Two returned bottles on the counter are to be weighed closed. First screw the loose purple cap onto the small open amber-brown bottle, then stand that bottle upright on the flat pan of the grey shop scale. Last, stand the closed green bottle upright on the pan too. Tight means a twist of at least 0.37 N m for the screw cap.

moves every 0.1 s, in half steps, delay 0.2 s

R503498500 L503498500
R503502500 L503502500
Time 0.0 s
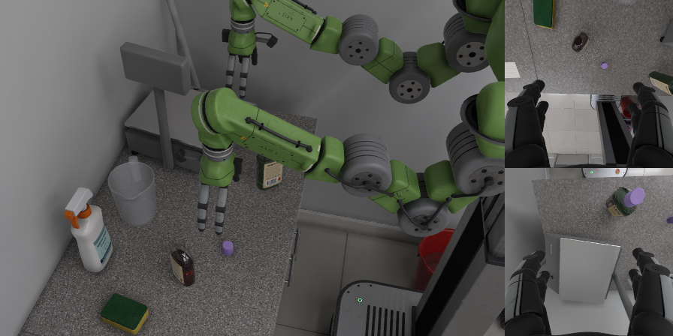C547 R501719538500600500478500402126t518426647i518574647m482574647r482426647e574681526 L490719428500600500522500598126t518574647i518426647m482426647r482574647e563684423

R503514500e496516502 L503514500e494518500
R504530501e496532502 L504530501e496532502
R504542501e497544500 L503542500e497544500
R503550500e497552500 L503550500e496552502
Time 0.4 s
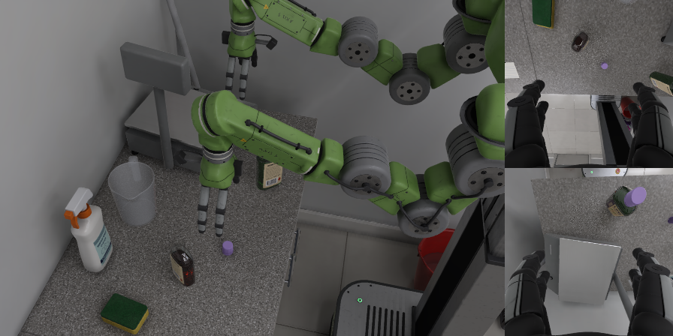C547 R501723538500600500478500402126t518426647i518574647m482574647r482426647e574685526 L490723428500600500522500598126t518574647i518426647m482426647r482574647e562688423

R503550500e497550500 L503548500e496550502
R503540500e496542502 L503540500e496542502
R504536498e496538502 L503536500e496538502
R506534500e496538502 L504534501e496538502
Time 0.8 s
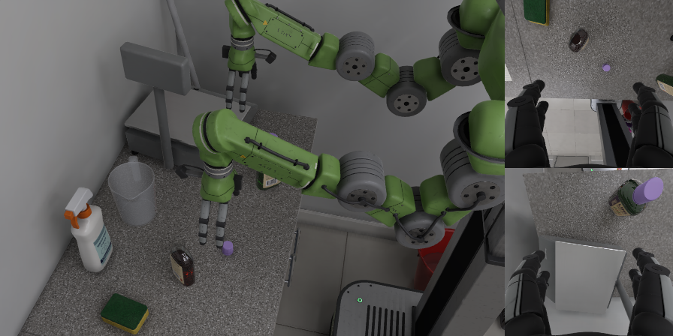C547 R501733538500600500478500403126t518426647i518574647m482574647r482426647e574695526 L490734428500600500522500598126t518574647i518426647m482426647r482574647e563698423

R504536501e496538502 L504536501e496540502
R503534500e496536502 L503536500e494538500
R503536500e494538500 L503534500e494538500
R503532500e496534502 L503530500e494534500
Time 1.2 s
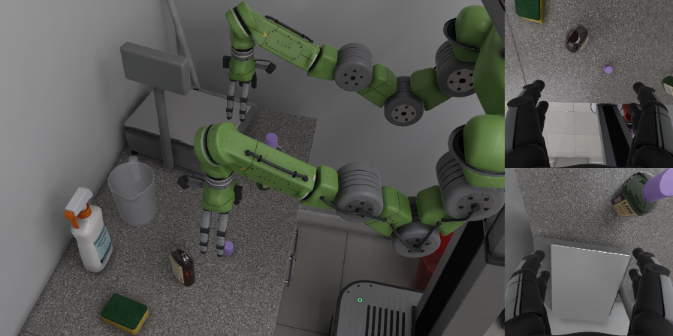C547 R501742538500600500478500403126t518426647i518574647m482574647r482426647e574703526 L490742428500600500522500598126t518574647i518426647m482426647r482574647e562707423

R503520500e494524500 L503520500e494524500
Le496510502
Re494504500 Le496504499
hold
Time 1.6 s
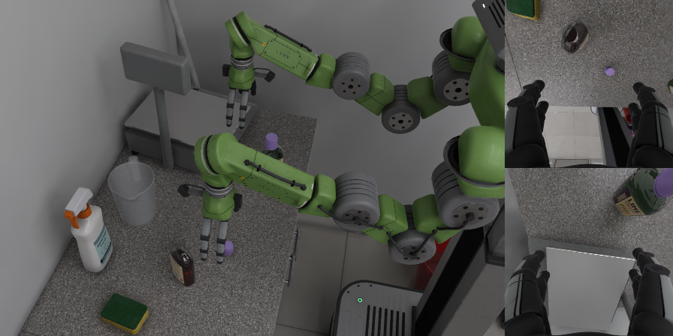C547 R501746538500600500478500403126t518426647i518574647m482574647r482426647e574708526 L490747428500600500522500598126t518574647i518426647m482426647r482574647e562712423

hold
hold
Rt500504500i500496500m500496500r500504500 L496504483492498503500t500496500i500504500m500504500r500496500
Rt500509500i500491500m500491500r500509500 L488508463483494507500t500490500i500510500m500510500r500490500
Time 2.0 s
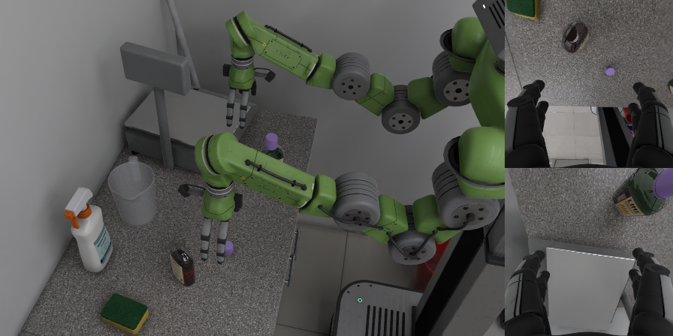C547 R501746538500600500478500403126t518426647i518574647m482574647r482426647e573709526 L490747428500600500522500598126t518574647i518426647m482426647r482574647e562712423

Rt500512500i500489500m500489500r500511500 L479516436474490515500t500488500i500512500m500512500r500488500
Rt500510500i500489500m500489500r500511500 L470520416466488521500t500490500i500511500m500511500r500489500e500540497
Rt500507500i500489500m500489500r500511500 L467520407462488522500t500493500i500511500m500511500r500489500
Rt500505500i500489500m500489500r500511500e496498502 L464516408461488527500t500494500i500511500m500511500r500489500e504544495
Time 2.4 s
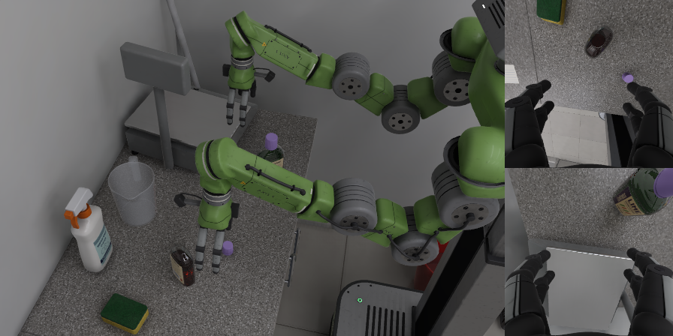C547 R501746538500600500478500403108t518438647i518562647m482562647r482438647e573709526 L485750415491598482515520597107t518562647i518438647m482438647r482562647e562718422

Rt500505500i500489500m500489500r500511500 L463510412462490531500t500495500i500511500m500511500r500489500
Rt500506500i500489500m500489500r500511500 L462502416465490534500t500494500i500511500m500511500r500489500
Rt500507500i500489500m500489500r500511500 L462494419467492538500t500493500i500511500m500511500r500489500
Rt500508500i500489500m500489500r500511500 L464490423469494539500t500492500i500504500m500504500r500496500
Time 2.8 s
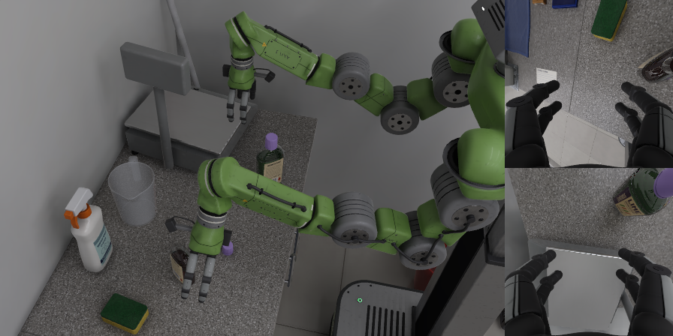C547 R501746538500600500478500402088t518445647i518549647m482549647r482451647e574708526 L476752394475586455499546589087t518555647i518451647m482451647r482549647e563728420

Rt500509500i500489500m500489500r500511500 L464484429472498542500t500492500i500505500m500505500r500495500
R504500498t500509500i500489500m500489500r500511500 L463478436475500544500t500491500
R504504483500494500500t500509500i500495500m500495500r500505500 L462474443476502546500t500499499i500507499m500507499r500493499
R504508461500488500500t500508500i500496500m500496500r500504500 L464472450479506545500t500487498i500526495m500526495r500474495
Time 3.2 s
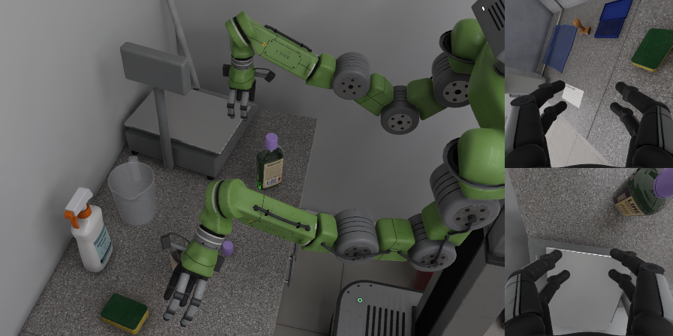C547 R501746538500600500478500403065t518455647i518536647m482536647r482464647e574709526 L466748378453564438481561577071t518545647i518458647m482458647r482542647e566740418

R504512432500480500500t500506500 L466468457483508547500t500498500i500501500m500501500r500499500
R505518409500472500500t500508498i500484496m500484496r500516496 L466464463485512548500i500494501m500494501r500506501
R504518400500470500500t500502500i500499500m500499500r500501500 L468462472488516548500
R504520398500468500500t500505499i500496499m500496499r500504499 L470460479489518546500
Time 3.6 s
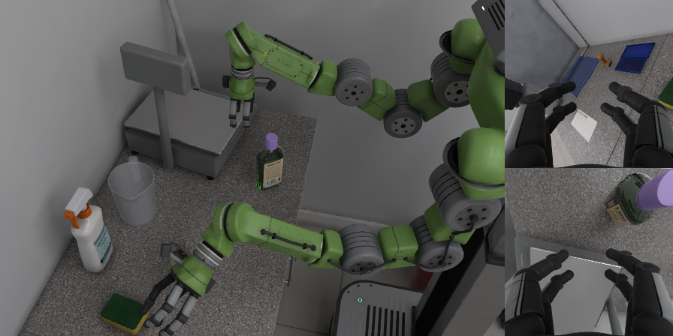C547 R501749524500600500492500400050t518465647i518530647m482530647r482470647e575711519 L457741368433536435464561571057t518539646i518466646m482466646r482534646e570749415

R504520398499468502500t500501500i500507501m500507501r500493501e495528454 L469458489492522546500e507516492
R506520399499468502500t500502500 L473460498493524544500
R504520400500468500500 L476462506494528543500
R504520400498466499500 L478462513497532540500
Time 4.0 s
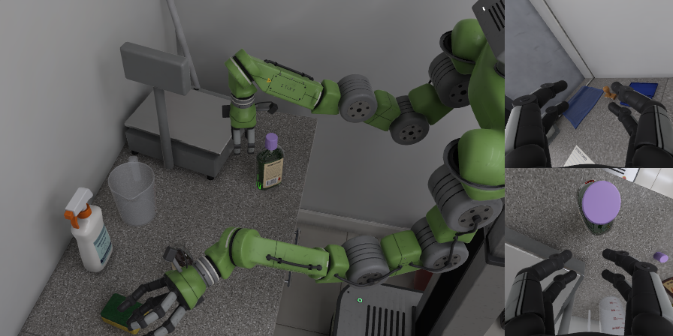C547 R502754501500600501517501401046t518468646i518530646m482530646r482470646e575716509 L450732365417507444455552573065t518541647i518460647m482460647r482540647e573755412

R504522400497458500500 L480464520498536538500
R503520405499452502500 L483470525500536534500
R504514432499460502500 L487480521500528524500
R503506463499472502500 L497486513501516514500
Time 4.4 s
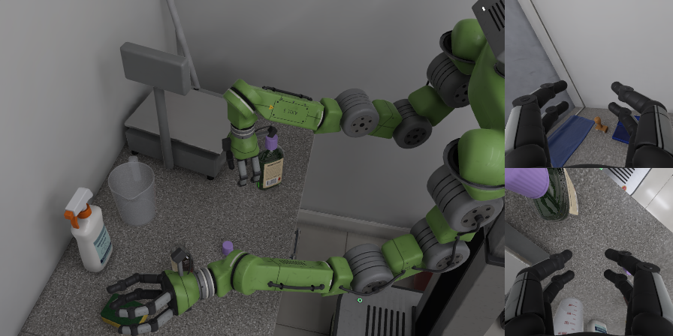C547 R502759479500600501547500412048t518468646i518532646m482532646r482468646e574719498 L445724369407483467462541583065t518541647i518460647m482460647r482540647e575757409

R503506476499478502500 L504488514501512508500
R503506479500478500500 L504490517499514507500
R504504477500478500500 L505492515499514507500
R504506474499478502500 L504496514500512506500
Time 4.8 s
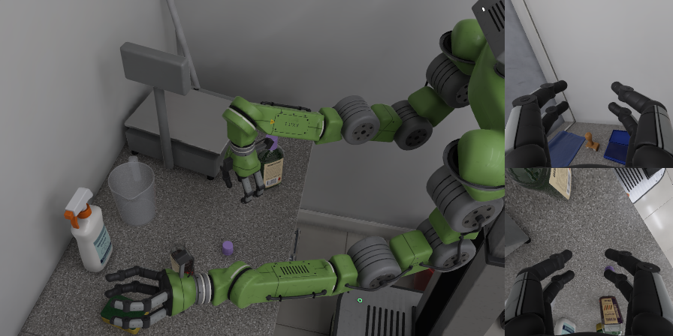C547 R502761472500600501563500422048t518468646i518532646m482532646r482468646e573719494 L444722372406475476468537587065t518541647i518460647m482460647r482540647e577741408

R501506474499478502500 L499496513500512506500
R500510463500460500500 L502494523502522510500
R499514446500430500500 L504494538504536514500
R500518445500412500500 L509502550504546511500
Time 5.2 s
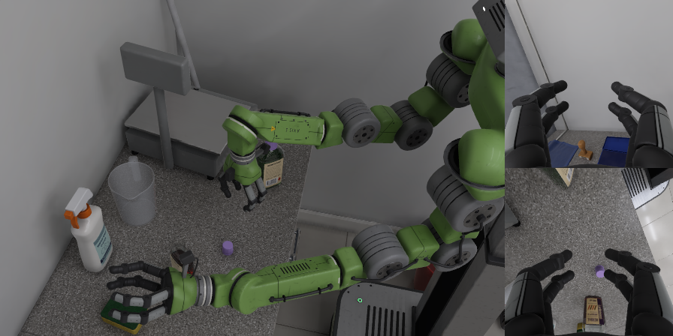C547 R502763464500600500579500439048t518468646i518532646m482532646r482468646e573718491 L444721376406469487477535591065t518541647i518460647m482460647r482540647e577735407

R498516453499406502500e488504474 L515510556503550505500e491504489
R498514466499404502500 L524520558504550498500
R497514476499406502500 L531528559502552494500
R498512485500406500500e491502489 L541540557501550487500
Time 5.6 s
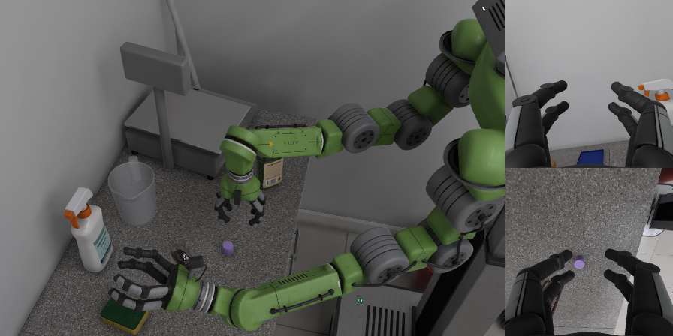C547 R501767454500600501600500504048t518468646i518532646m482532646r482468646e571717485 L446723388408465519508531595065t518541647i518460647m482460647r482540647e576735404

R498510490500406500500e489510491 L548548552501548480500
R497510492499406502500 L555558543500544473500
R497510492499404502500e491502495 L563566537498542469500
R498510493500404500500e490504494 L570570529496538465500
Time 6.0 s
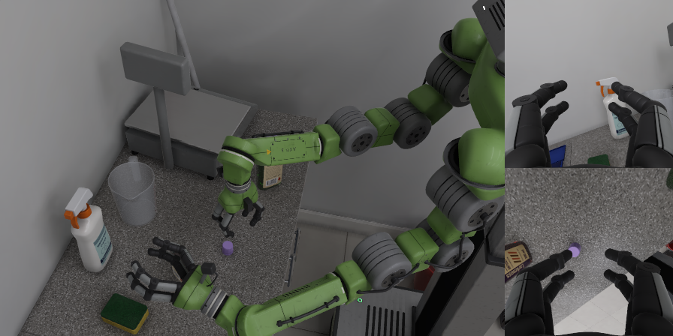C547 R499770450500600500572500569048t518468646i518532646m482532646r482468646e569717483 L456734400417478550545526586065t518541647i518460647m482460647r482540647e578735401

R497508495500406500500 L572572521496534462500
R495508493499408502500 L571576516494528461500
R497512495499414502500e491508495 L568580514492524461500
R498506496500430500500 L552582516494518471500
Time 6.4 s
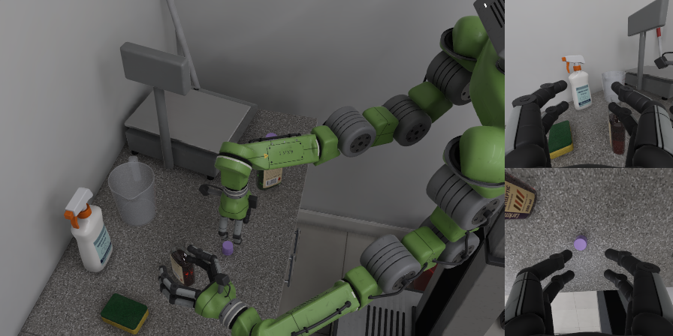C547 R498772448500600500508500600048t518468646i518532646m482532646r482468646e568716482 L472752406429501570570511571065t518541647i518460647m482460647r482540647e582736400

R501504498500452500500 L527584524499512483500
R500498500499474502500 L507570525501508493500
L496548520501504498500
L494524513
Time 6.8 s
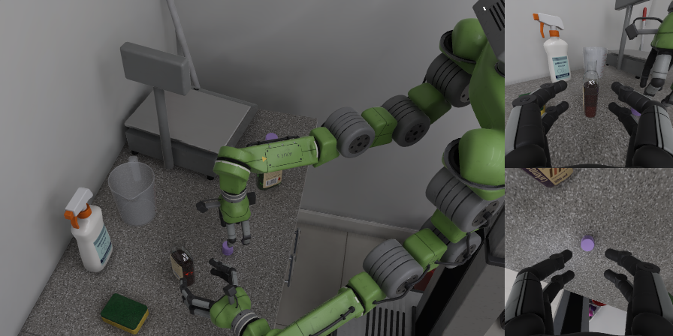C547 R497774447500600500470500595048t518468646i518532646m482532646r482468646e567717481 L478770410437513577577500563065t518541647i518460647m482460647r482540647e582740400

hold
R506498502500500500500
hold
hold
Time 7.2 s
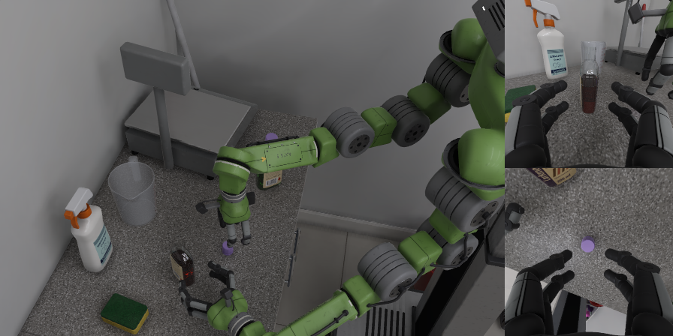C547 R497774447500600500469500595048t518468646i518532646m482532646r482468646e567717481 L477773411438512577578500563065t518541647i518460647m482460647r482540647e581742400

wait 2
R506496502 L503496503
R507496504
L506496502
hold
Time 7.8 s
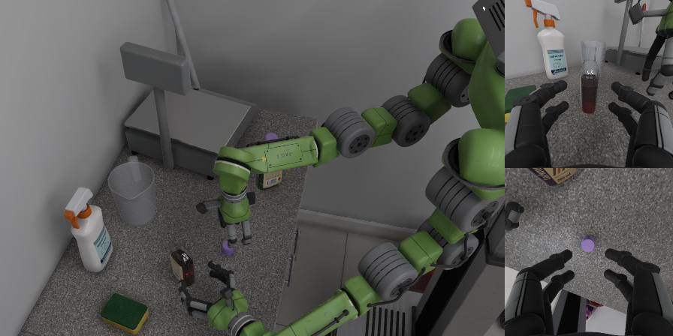C547 R497773447500600500469500595048t518468646i518532646m482532646r482468646e567717481 L477773411438513577578500563065t518541647i518460647m482460647r482540647e581742400

hold
R503508503t500503500i500497500m500497500r500503500e497496500 L495500509t500497500i500503500m500503500r500497500e490510499
R504518501t500505500i500496500m500496500r500504500 L486502519500504500500t500495500i500505500m500505500r500495500
R504530501i500496500m500496500r500504500 L475502531500506500500t500495500
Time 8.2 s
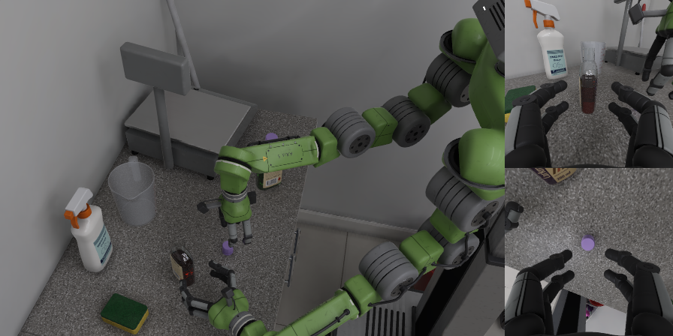C547 R497774448500600500469500595048t518468646i518532646m482532646r482468646e567717481 L478773412437512577578500563065t518541647i518460647m482460647r482540647e581743400

R504540501t500504500i500496500m500496500r500504500 L469504542500506500500t500495500i500505500m500505500r500495500
R504544501t500504500i500496500m500496500r500504500 L469506545t500495500i500505500m500505500r500495500
R503540503t500504500i500496500m500496500r500504500 L472504542t500495500i500505500m500505500r500495500
R503528503t500504500i500496500m500496500r500504500 L481500531t500495500i500505500m500505500r500495500
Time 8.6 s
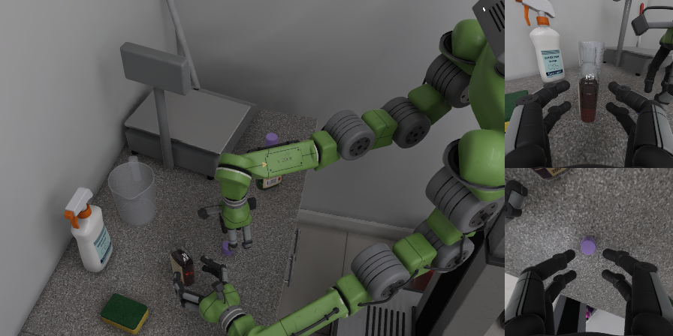C547 R498781447500600500469500595038t518474646i518527646m482527646r482473646e568721481 L471774419441512580580500560054t518535647i518465647m482465647r482535647e575743401

R504516501t500504500i500496500m500496500r500504500 L490498521t500494500i500505500m500505500r500495500
R506508502t500504500i500496500m500496500r500504500 Lt500494500i500506500m500506500r500494500
Rt500504500i500496500m500496500r500504500 L502498504t500494500i500506500m500506500r500494500
R503498503t500499500i500501500m500496500r500504500 Lt500494500i500506500m500506500r500494500
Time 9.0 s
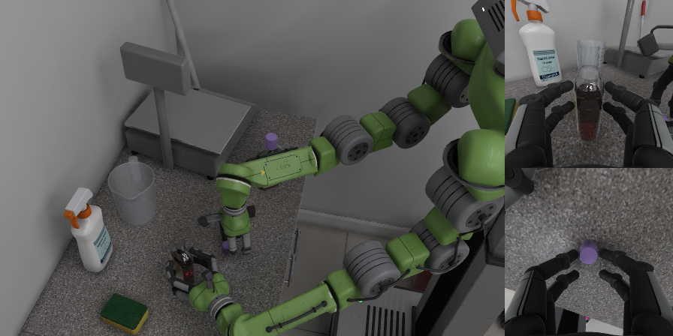C547 R498787447500600500469500595028t518479646i518523646m482523646r482477646e568724481 L467775425441512580580500560041t518528647i518470647m482470647r482530647e573744402

Rm500496500r500504500 Lt500499500i500500499m500501500r500498500
Rm500496500r500504500 Lt500486495i500521493m500520493r500480493
Rm500496500r500504500 Lt500472487i500539481m500539481r500462481
Rm500496500r500504500 Lt500463480i500550470m500550469r500451469
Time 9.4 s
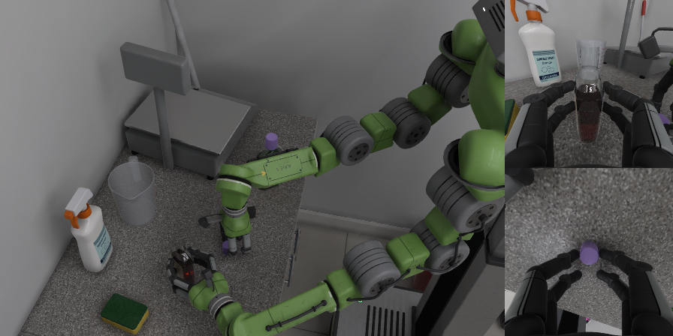C547 R498787447500600500469500595029t518478646i518523646m482518646r482482646e568724481 L467775425441512579580500560037t518526647i518473647m482473647r482526647e573744402

Rm500496500r500504500 Lr500452471
Rm500496500r500504500 Lt500466482m500548471r500454472
Rm500496500r500504500
Rm500496500r500504500 Lr500455473
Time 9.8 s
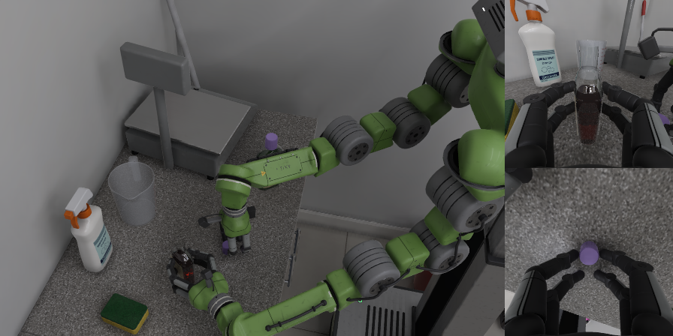C547 R497787447500600500469500595029t518478646i518524646m482514646r482486646e568724481 L467775425441512579580500560031t518522645i518475646m482475646r482522645e573744402

Rm500496500r500504500
Rm500496500r500504500
Rm500496500r500504500
Rm500496500r500504500
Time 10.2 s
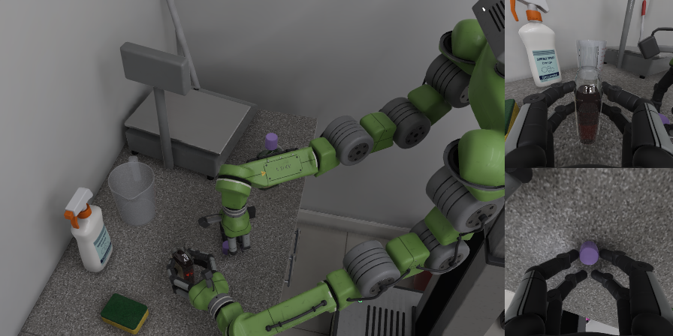C547 R497787447500600500469500595029t518478646i518524646m482509646r482491646e568724481 L467775425441512579580500560031t518522645i518475646m482475646r482522645e573744402

Rt500508498i500489497m500490496r500510496
Rt500522491i500470487m500472483r500528483
R504496501t500499500i500501500m500498500r500502500
R503486503t500512496i500482494m500481491r500519491
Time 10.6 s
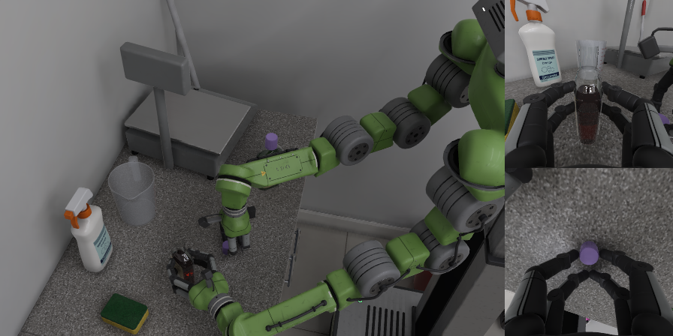C547 R497787447500600500469500595025t518480646i518521646m482506646r482494646e568724481 L467775425441512579580500560031t518522645i518475646m482475646r482522645e573744402

R505472504500498500500t500525488i500465482m500466476r500534476e499492502
R503452505500496500500t500534480i500454470m500455461r500545461e499488502
R505440507500496500500m500456462r500544462e494482500 L505496504
R505432510502496501500t500533480i500454470e497470503 L508488512e506510505
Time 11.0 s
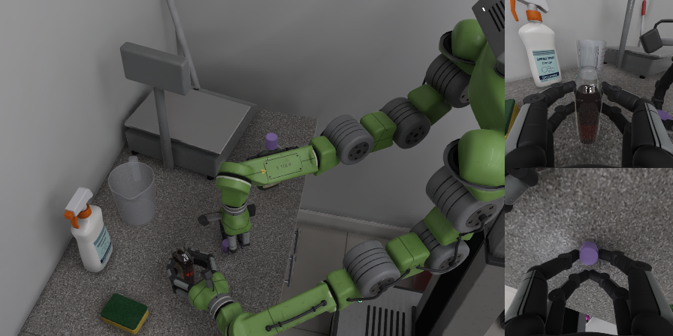C547 R498783448500600500468500595023t518481646i518520645m482505646r482495646e568722482 L467775425441512579580500560031t518522645i518475646m482475646r482522645e573744402

R505434515502496504500t500532482 L513480525500502500500e514518512
R506438524502496507500 L520478544500508500500e512520516
R507440535504496511500 L527480561502516501500
R507446543504494514500 L529488570502522501500
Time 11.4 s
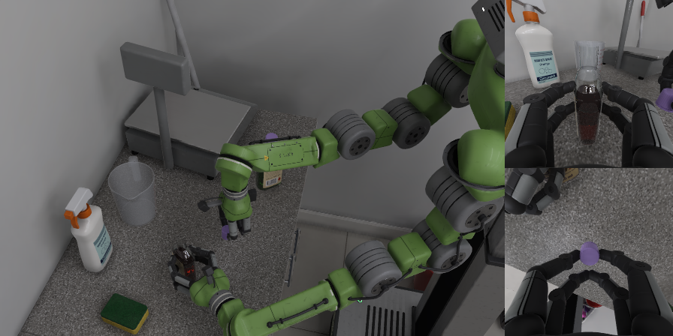C547 R497769450497600501465498594022t518483645i518520645m482504646r482496646e569718483 L468773428442513580581500559031t518522645i518475646m482475646r482522645e576747405

R507452546504494517500 L529494573500524500500
R506458548505496515500 L529496570500522500500
R503458551505496512500 L530496569500518500500
R502458552503494505500 L532498570500510500500
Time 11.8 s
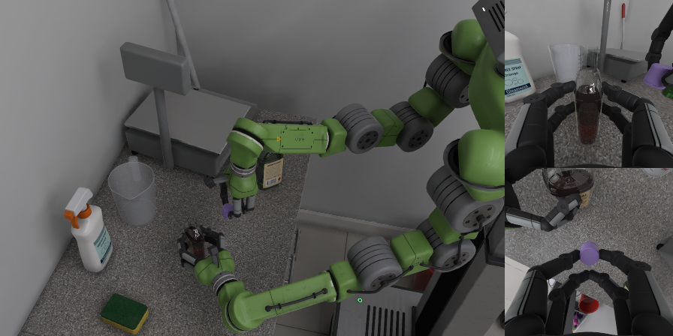C547 R498758459485599503462492592022t518482645i518520645m482504646r482496646e576719488 L474771444455512589589500545031t518522645i518475646m482475646r482522645e576747409

R501458554501494498500 L536498571
R498460554501494490500 L539498571500490500500e563530531
R496466550499494483500e467456522 L540498570502480501500e584532531
R496472547497494479500e459458523 L543500567502472501500e595528527
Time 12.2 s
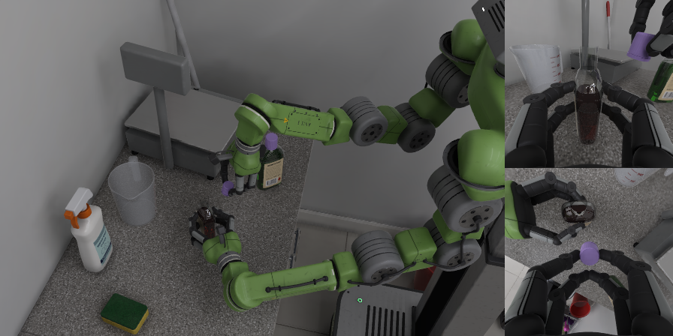C547 R497749470483598504459490590022t518482645i518520645m482504646r482496646e576713494 L481771459460513591591500541031t518522645i518475646m482475646r482522645e585750415

R494482543496494480500e462458522 L543502564499468502500e596528520
R498506533496496486500e474482517 L538510557500474500500
R500522521497498492500e487508512 L530514545502484501500
R501524511500498497500 L518514529
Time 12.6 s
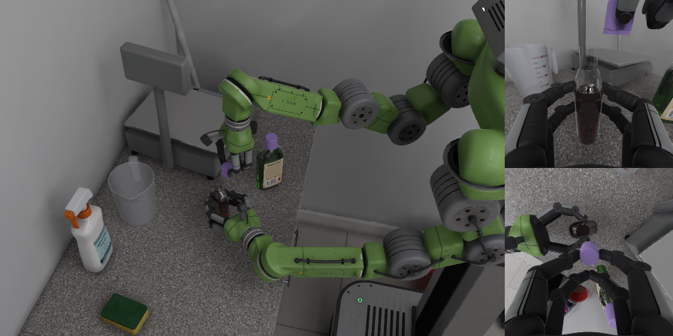C547 R496745480497600501454498589022t518482645i518520645m482504646r482496646e569706498 L489772474441513580581500559031t518522645i518475646m482475646r482522645e605755420

R502516504500498500500 L510512516502498501500
hold
hold
hold
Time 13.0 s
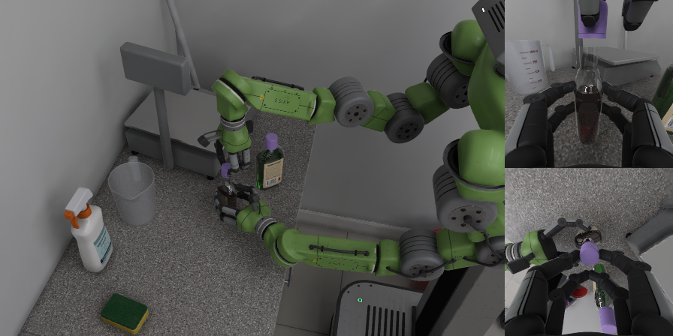C547 R496749482500600500452500588022t518482645i518520645m482504646r482496646e568708499 L492775479437512577577500563031t518522645i518475646m482475646r482522645e608757420

hold
R503502500
R501504498
R501504498
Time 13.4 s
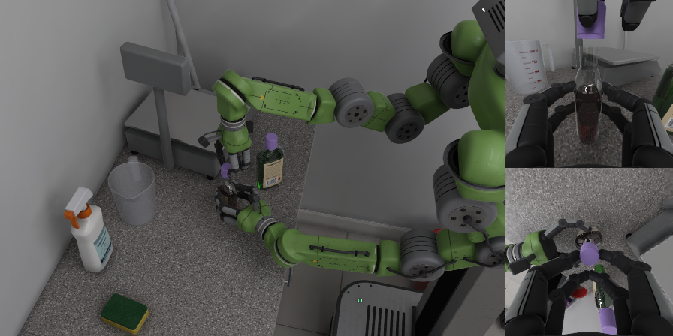C547 R496749482500600500452500588022t518482645i518520645m482504646r482496646e569709499 L492775479437512577578500563031t518522645i518475646m482475646r482522645e608757420

R503504500
R503508500
R502510501
R503506503
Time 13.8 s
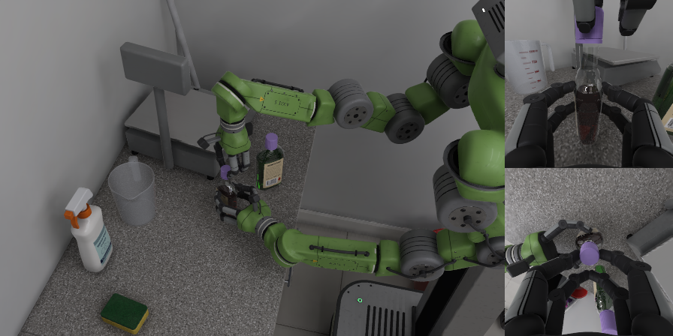C547 R496751481500600500452500588022t518482645i518520645m482504646r482496646e568710499 L492775479437512577578500563031t518522645i518475646m482475646r482522645e608757420

hold
hold
R502502501
R502508501
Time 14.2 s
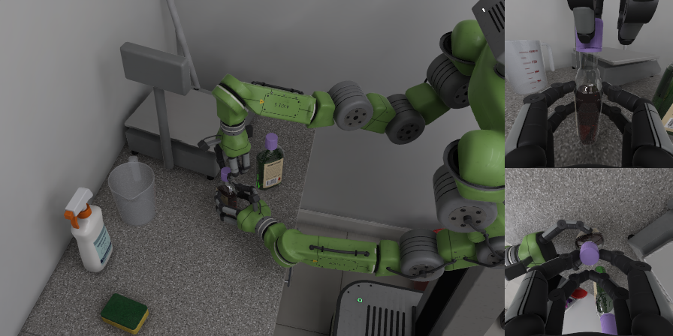C547 R496752481500600500452500588022t518482645i518520645m482504646r482496646e568711499 L492775479437512577578500563031t518522645i518475646m482475646r482522645e608757420

R504512501
R504514501
R503512500
R503508500500504500500
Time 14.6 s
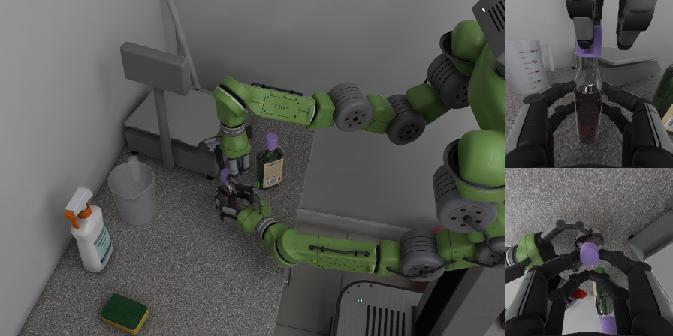C547 R496755481500600500452500588022t518482645i518520645m482504646r482496646e569713499 L492775479437512577578500563031t518522645i518475646m482475646r482522645e608757420

R504504498500518500500
R504500495500538500500
R504502493500564500500
R502502489500588500500e495512493
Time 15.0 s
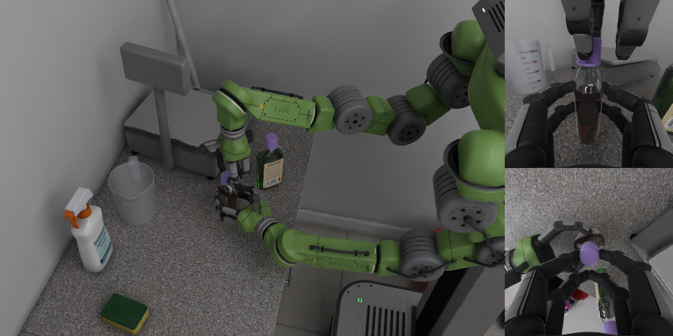C547 R496756481500600500462500592022t518482645i518520645m482504646r482496646e568714498 L492775479437512577578500563031t519522645i518475646m482475646r482522645e608757420

R501502487500598500500
R498502487500602500500e492504493
R495500490500602500500e492496493
R492500493500602500500 Lm500549470r500455474
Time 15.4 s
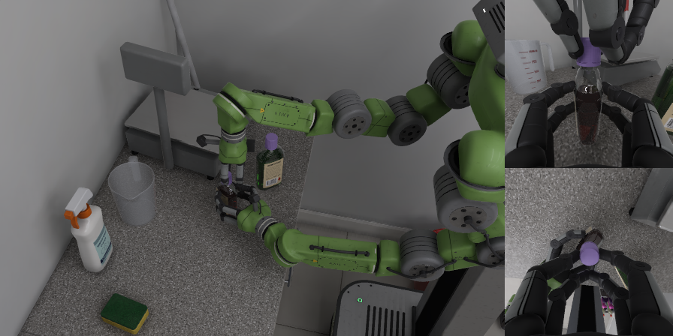C547 R496756478500600500526500596022t518482645i518520645m482504646r482496646e567716496 L493775479437512577578500563031t519522645i518475646m482475646r482522645e607757420

R490502494500602500500e488498495
R488502495500602500500e490492496
R489500498499602502500e489494498
R487500502499600502500
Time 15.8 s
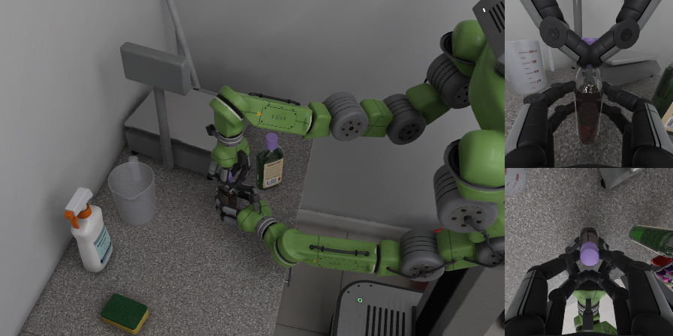C547 R494756475500600500586500550022t518482645i518520645m482504646r482496646e565715495 L492775479437512577578501563031t518522645i518475646m482475646r482523645e607756420

R488500505500602500500
R488500508500602500500
R489500509500602500500e489500504
R492500512500602500500
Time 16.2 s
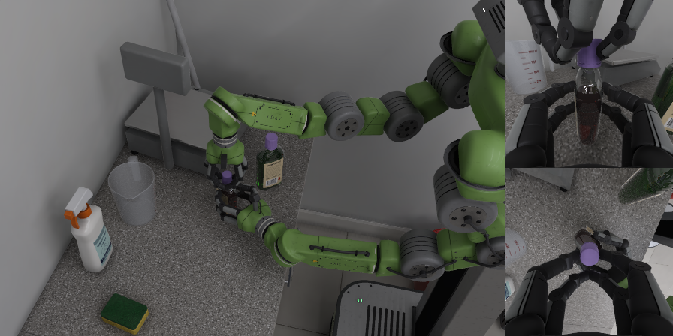C547 R491756475500600500597500476022t518482645i518520645m482504646r482496646e561716495 L493775479437512577578501563031t518522646i518475646m482476646r482523645e608757420

R495500514499602502500e495502503 Le497510500
R497500516499602502500
R498500517500602500500e495502509
R501502517500602500500e498500509
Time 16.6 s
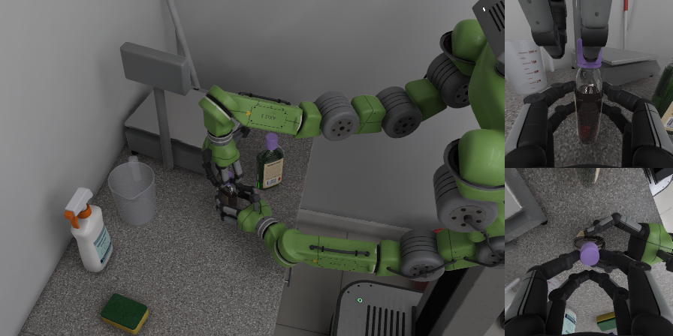C547 R488756477499600500553500415022t518482645i518520645m482504646r482496646e560717496 L493775479437512577578501563031t518522646i518475646m482476646r482523645e608758420

R505502515500602500500e501502508
R508500515500602500500e502504507
R511500515500602500500e508498509 Le496502502
R512502513500602500500e511496509 Le496504502
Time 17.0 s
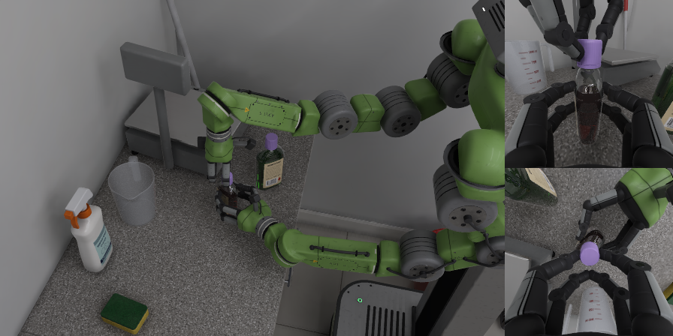C547 R488756481500600500479500402022t518482645i518520645m482504646r482496646e560717497 L493775479437512577578501563031t518522645i518475646m482476646r482523645e608757420

R514502512500602500500e512500508 Le497504500
R518500510500602500500
R519500506500602500500
R519500503499600502500
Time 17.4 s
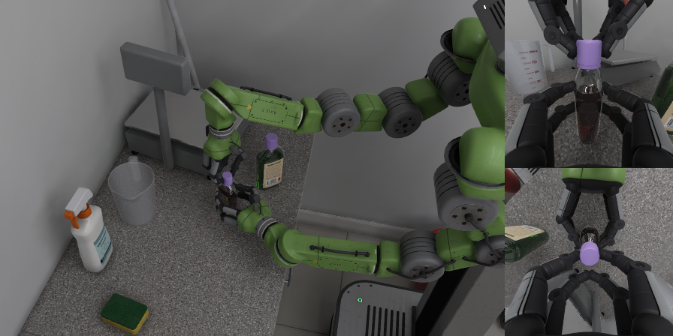C547 R490757483500600501416500446022t518483645i518521645m482504646r482496646e562717499 L493775479437512577578500563031t519522645i518475646m482476646r482523645e608758420

R518500500500598500500
R517500499498592499500t500531483i500453469
R513500498498570499500
R510500498500544500500
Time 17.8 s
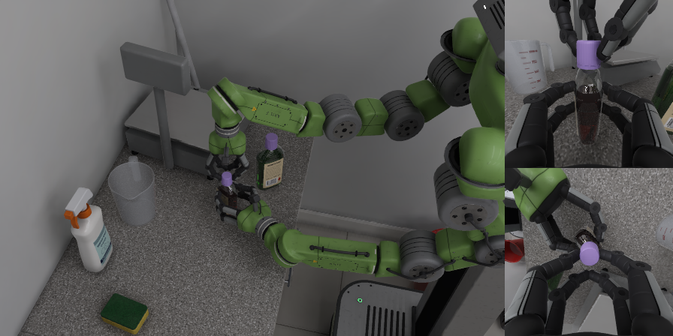C547 R493757484500600500402500518022t518483645i518521645m482504646r482496646e564722499 L492775479437512577578500563031t519522645i518475646m482476646r482523645e608758420

R507500498500522500500
hold
hold
Rt501524488i499462479m500464474r500536474
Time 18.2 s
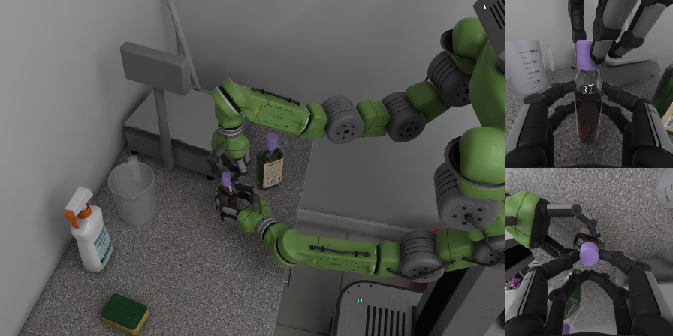C547 R494757483500600500411500546022t518482645i518520645m482504646r482496646e565723499 L493775479437512577578500563031t519522645i518475646m482476646r482523645e608758420

Rt500509497i500485495m500486493r500514493
Rt500499500i500500501m500500501r500500501
Ri500501500m500501500r500499500
Rt500498500i500501500m500501500r500499500
